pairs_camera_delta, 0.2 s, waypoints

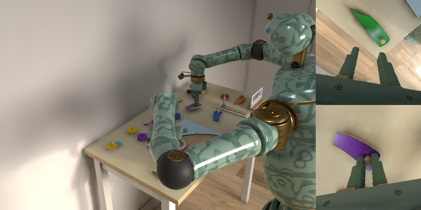R 197 -13 1620, 3 87 49, 17 -49 86, 13. L 26 182 1106, 3 87 48, 99 4 -14, 35. Base. Camera 826, -3 -87 -49

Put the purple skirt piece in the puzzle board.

R: position x=+4 y=-7 z=-36 rotation rx=+0.2 ry=+5.7 rz=+3.2 grip=-4 | L: position x=+0 y=+0 z=+0
